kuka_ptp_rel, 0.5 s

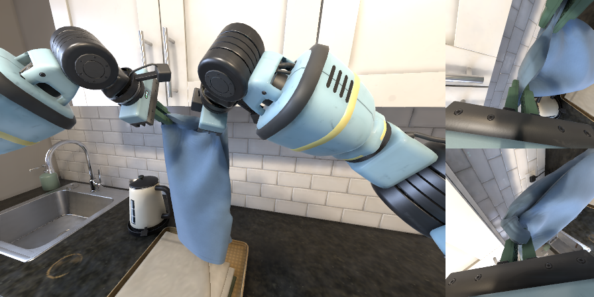R joints 125 8 -65 85 52 -87 161, 567 39 1414, 86 24 -45, -49 13 -86, 9. L joints 128 36 -68 89 73 -76 -44, 599 150 1420, 82 -30 -50, -52 1 -86, 7. Torso joints 484. Base. Head 0 15. Camera 150 0 1456, 97 0 -26, 0 -100 0

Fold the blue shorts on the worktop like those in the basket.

R: GRIP(4.8)
L: GRIP(4.0)
